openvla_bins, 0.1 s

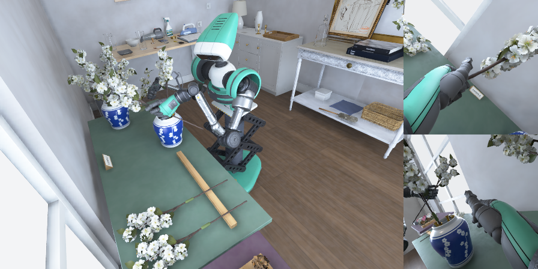R -290 -262 1418, 58 67 -45, -69 12 -71, 0, tips 64 96 79, 23 64 95, 5 66 100, -12 62 95, -30 56 82. L -237 -126 1001, -80 5 60, 34 -78 52, 0, tips 54 -100 78, 22 -52 78, 5 -49 63, -12 -45 61, -29 -47 71. Base. Camera 1591, -9 -80 -60

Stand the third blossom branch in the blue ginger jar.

128 128 128 128 128 128 0 128 128 128 128 128 128 128 128 128 128 128 128 128 128 128 125 111 128 133 130 146 0 128 128 128 128 128 127 128 128 128 128 128 128 128 128 128 128 128 128
